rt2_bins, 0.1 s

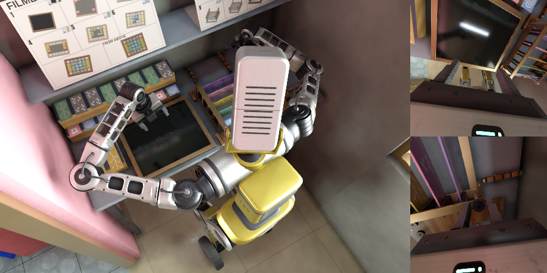R 507 -362 936, 15 -2 -99, 99 -6 15, 35. L 388 149 1048, -2 -21 -98, 0 -98 21, 85. Base. Camera -210 321 2049, 38 -25 -89, -57 -82 -1

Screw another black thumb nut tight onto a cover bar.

0 128 128 128 122 129 171 173 128 128 128 128 128 128 57 128 128 128
